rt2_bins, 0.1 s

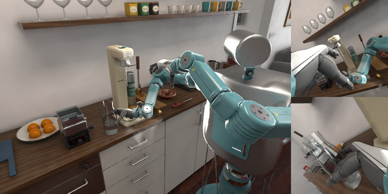R 565 -456 85, 96 26 -11, 26 -97 0, 96, tips 15 -10 124, 21 102 126, 4 103 125. L 346 -258 340, -12 -50 -86, -32 84 -45, 96, tips 15 12 123, 21 -106 124, 4 -106 125. Camera 824 406 630, -45 -78 -43, -86 51 -4

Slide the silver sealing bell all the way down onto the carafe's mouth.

0 129 128 128 128 128 128 0 128 128 128 128 128 128 128 128 128 128 128 128 128 128 128 0 128 128 128 128 128 128 128 128 128
